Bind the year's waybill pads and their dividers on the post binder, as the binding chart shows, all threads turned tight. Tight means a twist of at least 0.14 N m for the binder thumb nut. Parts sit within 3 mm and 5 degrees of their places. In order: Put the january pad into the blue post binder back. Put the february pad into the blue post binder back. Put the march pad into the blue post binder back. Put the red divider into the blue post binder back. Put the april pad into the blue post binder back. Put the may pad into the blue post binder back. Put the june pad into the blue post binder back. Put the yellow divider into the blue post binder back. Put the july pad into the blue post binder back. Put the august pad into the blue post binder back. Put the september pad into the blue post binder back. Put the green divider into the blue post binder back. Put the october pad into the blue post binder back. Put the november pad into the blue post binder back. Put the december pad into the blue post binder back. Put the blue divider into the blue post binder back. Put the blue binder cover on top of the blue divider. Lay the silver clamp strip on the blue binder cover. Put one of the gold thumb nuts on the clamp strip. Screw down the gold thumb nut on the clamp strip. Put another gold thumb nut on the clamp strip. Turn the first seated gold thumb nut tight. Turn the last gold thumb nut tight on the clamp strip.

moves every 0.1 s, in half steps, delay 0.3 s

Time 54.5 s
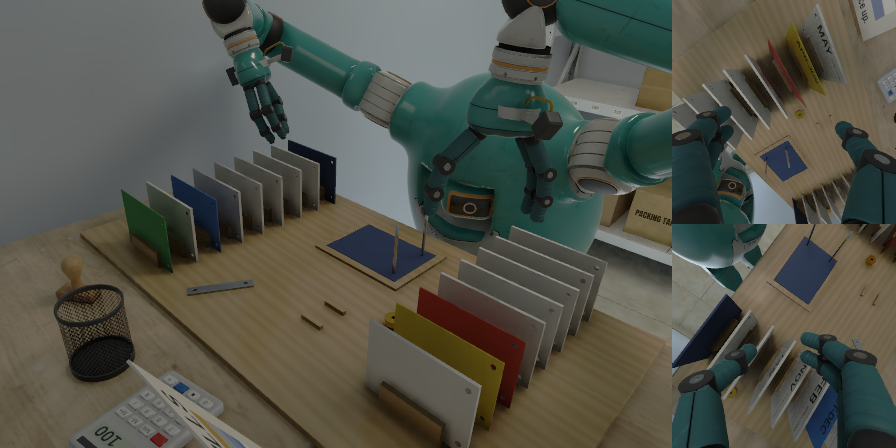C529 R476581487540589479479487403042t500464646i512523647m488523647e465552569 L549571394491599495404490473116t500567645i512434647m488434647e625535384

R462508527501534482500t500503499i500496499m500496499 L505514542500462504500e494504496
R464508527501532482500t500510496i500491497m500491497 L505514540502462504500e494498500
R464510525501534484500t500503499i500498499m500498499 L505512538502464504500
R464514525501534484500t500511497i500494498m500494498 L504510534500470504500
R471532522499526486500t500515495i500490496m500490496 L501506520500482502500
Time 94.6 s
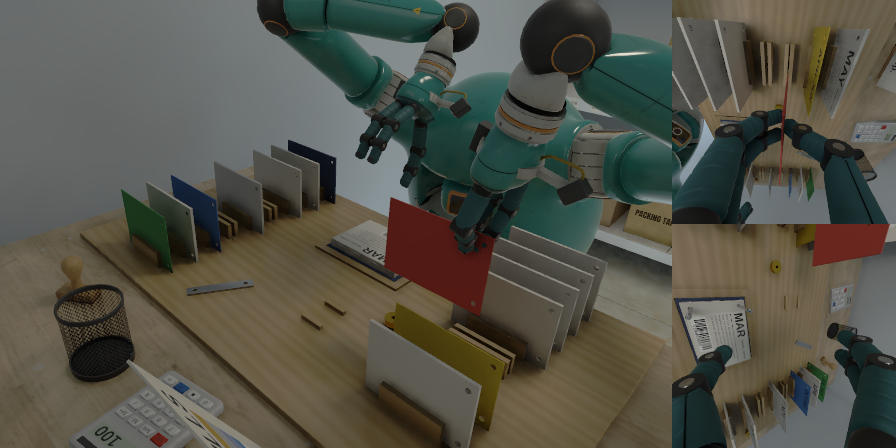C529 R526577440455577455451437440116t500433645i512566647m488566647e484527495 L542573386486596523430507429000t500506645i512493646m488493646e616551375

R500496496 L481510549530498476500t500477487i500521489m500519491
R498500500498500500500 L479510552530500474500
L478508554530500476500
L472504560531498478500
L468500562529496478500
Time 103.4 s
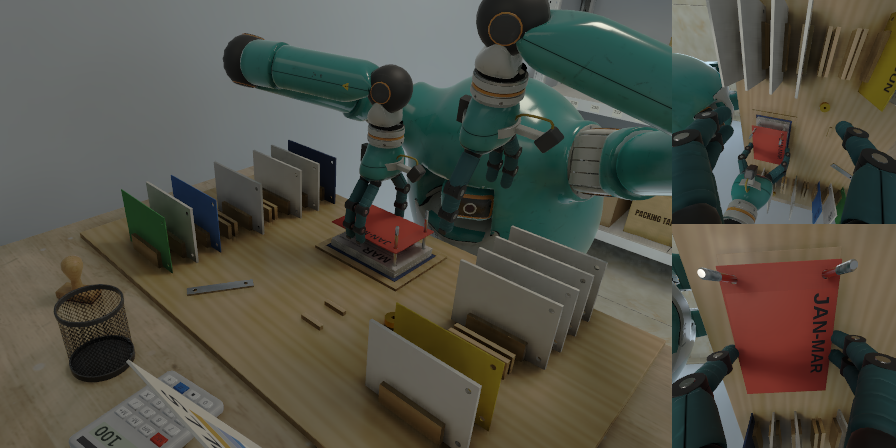C529 R525613456499600500430499429100t500441646i512558647m488558647e464553499 L551576410503597522434519428116t500568646i512435647m488434647e616547377

R500520500t500503500i500498500m500497500
R500510500t500499500i500501500m500501500
Rt500498500i500502500m500502500
Rt500497500i500503500m500503500
Rt500496500i500504500m500504500
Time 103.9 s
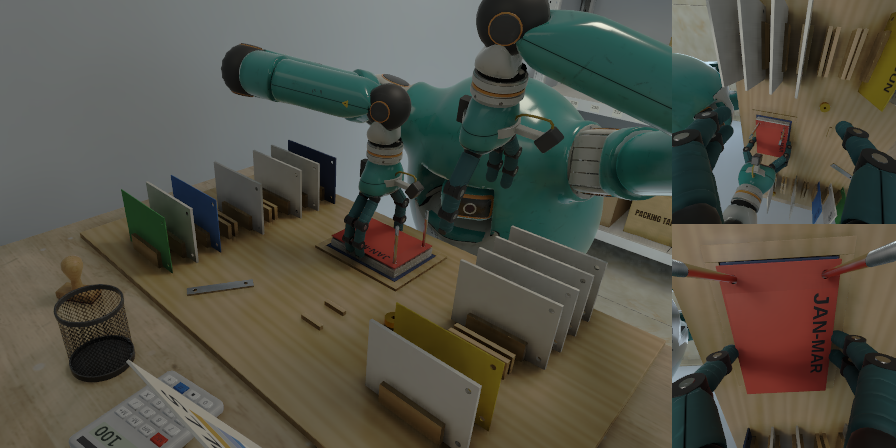C529 R525619456499600500430499429102t500440646i512559647m488559647e464556498 L551576410503597522434519428116t500568646i512435647m488434647e616547377

Rt500495500i500505500m500505500
hold
Ri500502499m500503500
R500496500i500501499
R500484500
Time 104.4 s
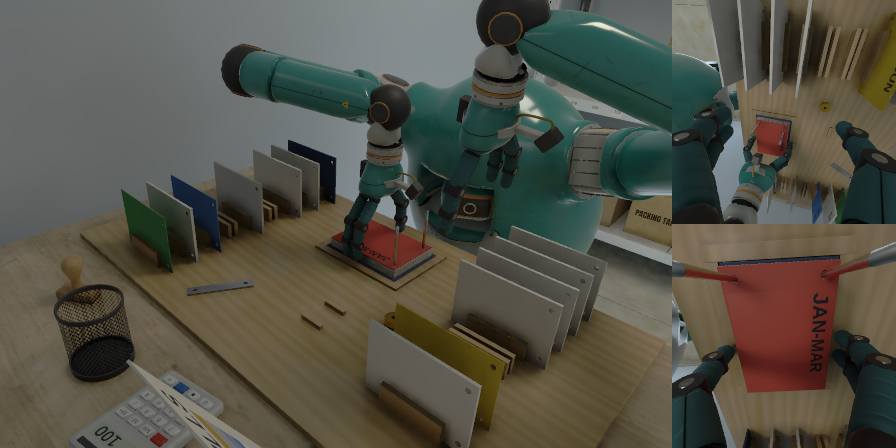C529 R525619456499600500430499429114t500434646i512565647m488564647e464556498 L551576410503597522434519428116t500568646i512435647m488434647e616547377

R500464500
R498434500
R494410500500500498500t500504500i500496500m500496500e508452524
R480400503498500496500t500505501i500497501m500498501
R460408505496500494500t500501500i500499500m500500499
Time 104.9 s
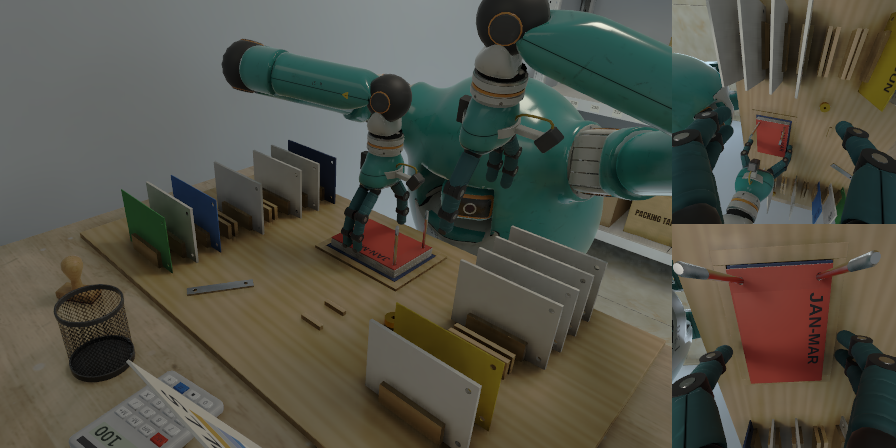C529 R524610456499600500429499429116t500433646i512566646m488566647e464552499 L551576410503597522434519428116t500568646i512435647m488434647e616547377

R430432507491500491500t500507500i500492500m500493500
R404458509489500489500t500509500i500489500m500490500
R393484511487500487500t500509500i500489500m500489500
R388498510487500487500t500507500i500488500m500489500
R388502510487500487500t500505500i500489500m500489500
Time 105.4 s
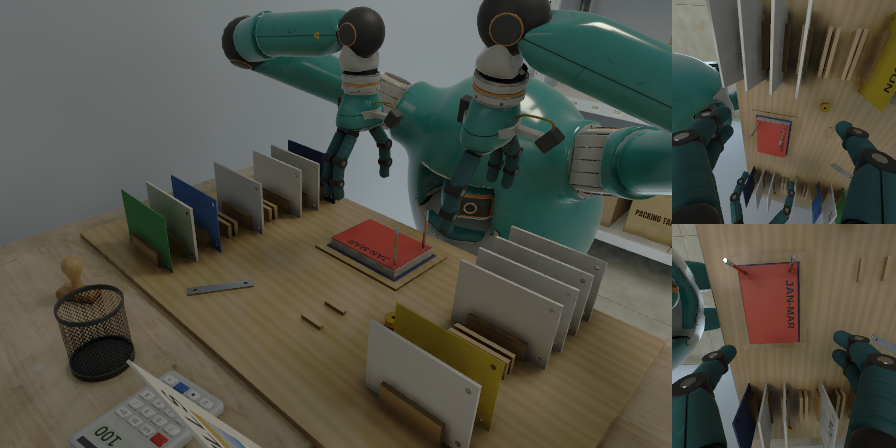C529 R510589457506600494429500429100t500441646i512557647m488559647e460548517 L551576410503597522434519428116t500568646i512435647m488434647e616547377

R388504510487500487500t500505500i500488500m500489500e492524583
R388504510485500487500t500506500i500488500m500489500
R388504510485500487500t500508500i500488500m500489500
R388504510487500487500t500508500i500488500m500488500
R388504508487500487500t500509500i500488500m500488500
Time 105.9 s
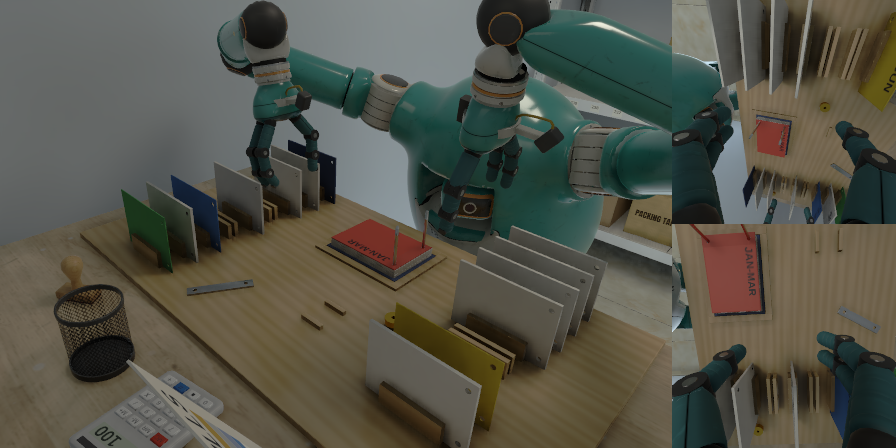C529 R479590460520596481429500429074t500450646i512540647m488543647e455556541 L551576410503597522434519428116t500568646i512435647m488434647e616547377

R390504507485500487500t500509500i500488500m500488500
R390504509485500487500t500511500i500487500m500487500
R388504510487500487500t500512500i500494500m500487500
R390504509487500487500t500513500i500494500m500494500
R398504507487500489500t500513500m500495500
